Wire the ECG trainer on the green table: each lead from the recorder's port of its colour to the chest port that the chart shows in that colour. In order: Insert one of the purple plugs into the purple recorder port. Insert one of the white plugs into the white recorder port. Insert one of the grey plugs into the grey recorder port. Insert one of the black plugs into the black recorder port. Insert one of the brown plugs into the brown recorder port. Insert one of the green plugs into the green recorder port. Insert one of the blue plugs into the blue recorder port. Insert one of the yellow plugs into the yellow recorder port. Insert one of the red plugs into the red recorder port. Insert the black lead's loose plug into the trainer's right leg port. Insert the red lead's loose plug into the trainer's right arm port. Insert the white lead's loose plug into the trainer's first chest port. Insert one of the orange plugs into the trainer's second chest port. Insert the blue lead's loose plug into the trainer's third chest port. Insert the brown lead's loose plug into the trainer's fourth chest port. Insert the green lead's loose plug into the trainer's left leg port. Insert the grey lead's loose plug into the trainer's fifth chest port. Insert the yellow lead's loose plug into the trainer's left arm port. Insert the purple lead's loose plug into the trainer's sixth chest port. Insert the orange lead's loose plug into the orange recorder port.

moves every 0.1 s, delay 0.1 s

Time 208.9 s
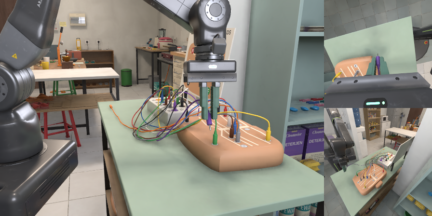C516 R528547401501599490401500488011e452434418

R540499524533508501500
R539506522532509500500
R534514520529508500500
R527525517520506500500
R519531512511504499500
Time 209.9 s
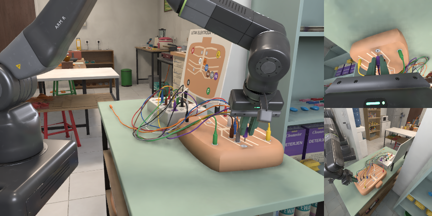C516 R553563416503586550400500505011e480455406

hold
hold
hold
R499503500
R499507500
R499509500
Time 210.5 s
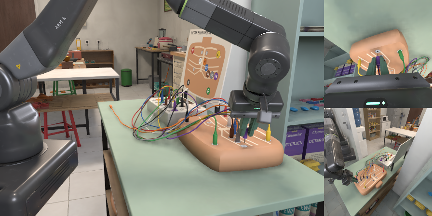C516 R553564416502586550400500505011e480455406

R499509500
R499510500
R499511500
R499511500
R500510500
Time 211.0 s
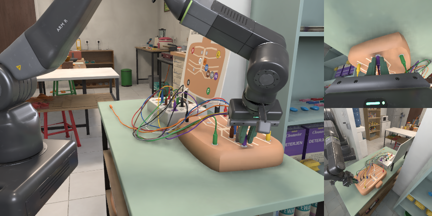C516 R553568416503586551400500505011e482457406

R500508501
R499506501
R499502501
R499499501
R499498501
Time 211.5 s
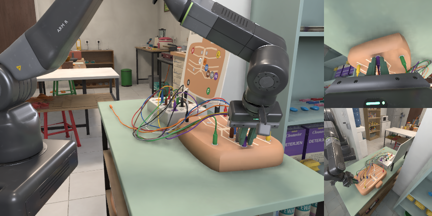C516 R553569416502586551400500505011e483458406

hold
hold
R499498500500500500515
R499498500500500500508
hold
hold
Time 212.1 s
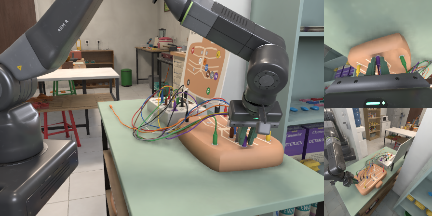C516 R553569416502586550400500505023e482458406

hold
hold
hold
hold
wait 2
R498487495
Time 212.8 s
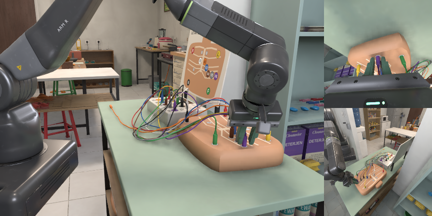C516 R553569416502586550400500505019e482458406

R496473490499501500500
R491460492496506500500
R485454502493512501500
R477456519490519502500
R470463534487523504495
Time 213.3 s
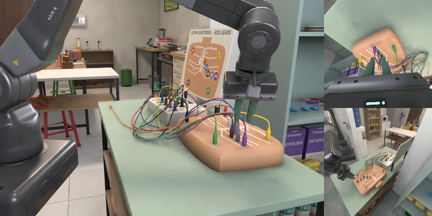C516 R548550414508590543402500518019e471447407

R465474544486525506500
R463483548486526506500
R462490550487526508505
R461493552489526509500
R461495552490526510500
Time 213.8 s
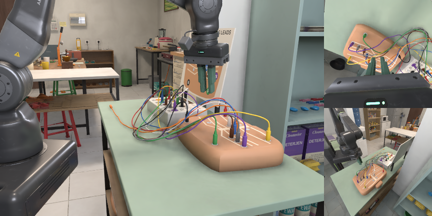C516 R529539439510599514422500562014e446432424

R460496552490527512500
R459498553491528513500
R459500554493528514500
R458500554495528515500
R457501555496528516500
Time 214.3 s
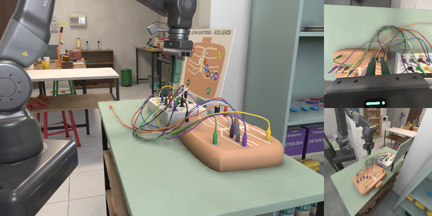C516 R506538468490599496463500593014e439432438

R457502556498529517500
R457503556500529518500
R456504556502529518500
R456506557503530517500
R457508557505530517500
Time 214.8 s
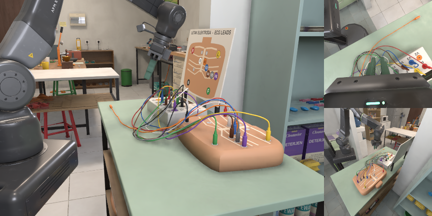C516 R482540499460591506516501599014e440436450

R457511556508530516500
R458513555510529515500
R459516554511529515500
R461521553512529513500
R464526551513529511500
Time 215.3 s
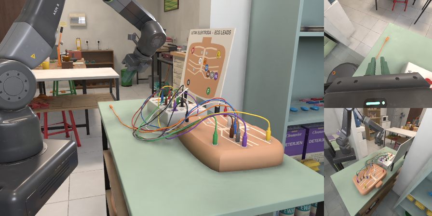C516 R459548529449574543565500576014e439439458

R468532546513528510500
R473537540513527509500
R481537531512524506500
R489535521510519504500
R495531513507512502500
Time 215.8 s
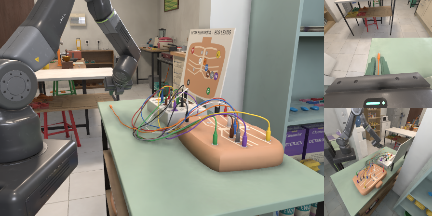C516 R443567551467554577592501538014e440447471

R499526509504507500500
R501514505
R501504501
hold
hold
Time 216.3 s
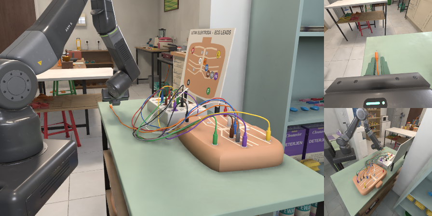C516 R442576554474550582595500530014e445457480

hold
R495502509
R490505518500499500500
R489507518
R492507514
R495508509
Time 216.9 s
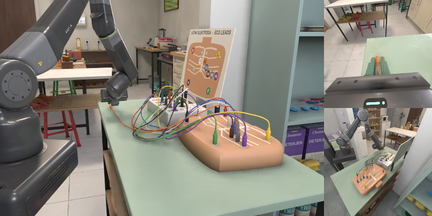C516 R439579560473550582595500531014e443460484

R497509506
R498508503
R498506501500500500486
hold
R499500499
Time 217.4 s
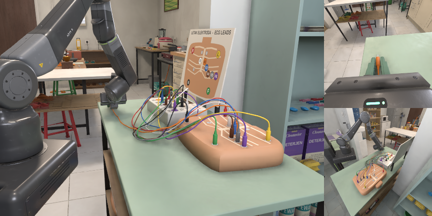C516 R437583564473550582595500531014e443464488

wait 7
R499499499
hold
hold
R500489496
R501479492500499500500
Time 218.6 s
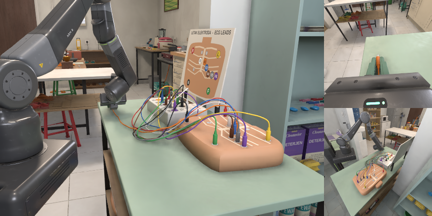C516 R437584564473550582595500531011e443464488

R503471489498495499500
R505467488496491498500
R507461485493488497500
R508459483490487495500
R513463483488489494500
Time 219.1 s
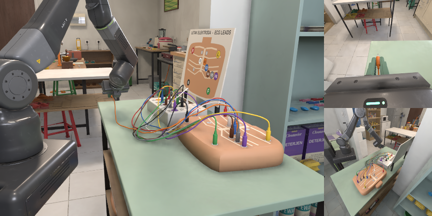C516 R440568558465555575591500542011e438451477

R516471486488491494500
R511483492493495495500
R503494497497498498500
hold
hold
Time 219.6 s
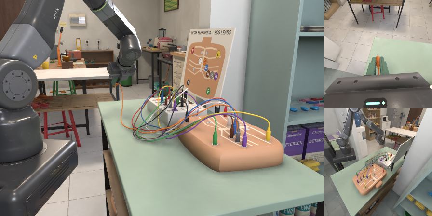C516 R445555552461569561584500554011e432442468

hold
R515491494493496495500
R533484490485491489500
R542483490480490485500
R543486493478492482500
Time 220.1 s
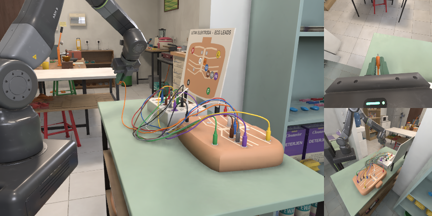C516 R452552550462578550580500560011e432441467

R540489495477493480500
R537491496477494479500
R534494497478495479500
R532497497478496479500
R529500498478497478500
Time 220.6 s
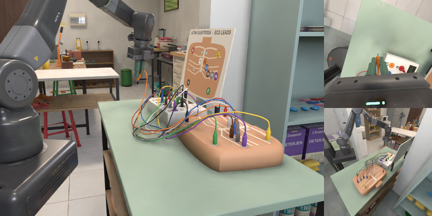C516 R474547548491599509572500570011e431446475

R526504499478497477500
R523508499478498477500
R521513499480498479500
R519520499487498485500
R517526497494499493500
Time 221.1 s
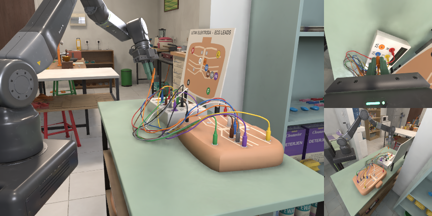C516 R488550548531591471568501573011e429461491

R512526496498500497500
R506523498
R501513499500500500500
hold
R499499499
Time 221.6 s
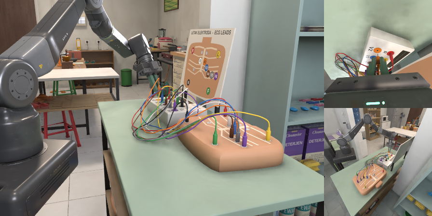C516 R494562547537586466568500573011e432469497

hold
R499500499
R499504499
R499508499
R499508499
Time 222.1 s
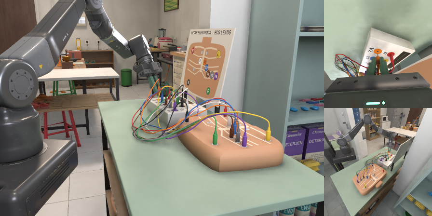C516 R494564547537587466568500573011e432469497

R499507499
R499509499
R499512499
R499512499
R499511499
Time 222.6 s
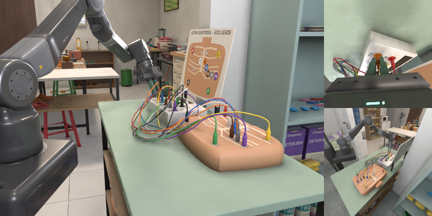C516 R494568547537586466568500573011e432471498

hold
hold
R499502498
R499499498
R499498498
hold
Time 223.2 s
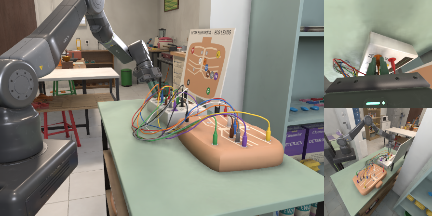C516 R494569547537586466568500573011e432472499

hold
R499498499500500500514
R499498499500500500508
hold
hold
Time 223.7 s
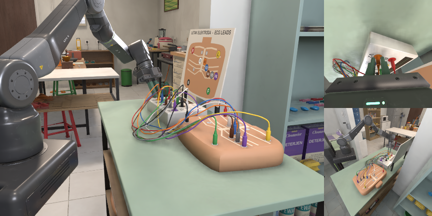C516 R494569547537587466568500574024e432472498

R499499499
hold
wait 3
R495487503
R489472507
R484459507
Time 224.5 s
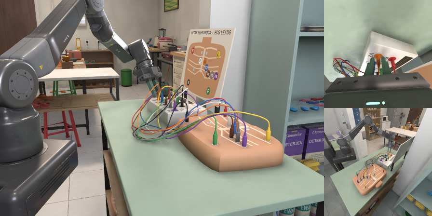C516 R493567548537587466568500573019e432471498

R481451503501500501500
R478445495504500504500
R476444483506500507500
R473453467506500508500
R470465455507501507500
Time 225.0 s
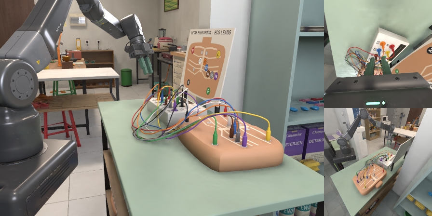C516 R482540547532590471568500574019e424454487

R468478448507501507500
R466487444507500508500
R466494444506500508500
R468498446506500507500
R472501453505500506500
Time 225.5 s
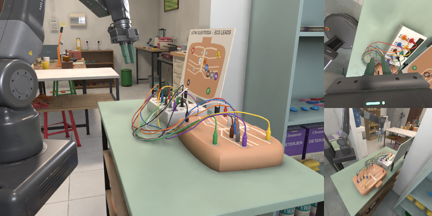C516 R465529519519597483568499574019e415431456

R477501462504501506500
R487501479
R496500493
hold
R500500500500500500500
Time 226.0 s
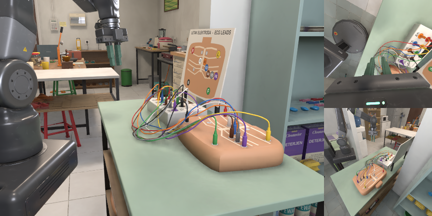C516 R456529502512599489568500573019e410425439

hold
hold
hold
hold
hold
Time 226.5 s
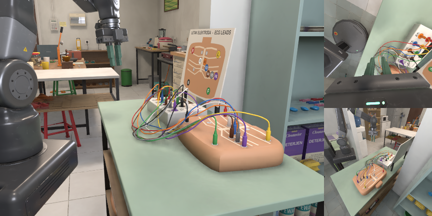C516 R456529503512599489568500573019e410425439

hold
hold
hold
hold
hold
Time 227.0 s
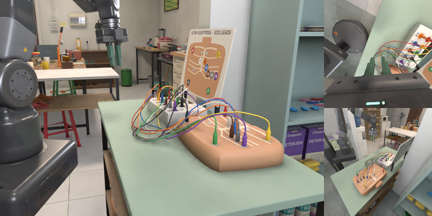C516 R456529503512599489568500573019e410425439

done
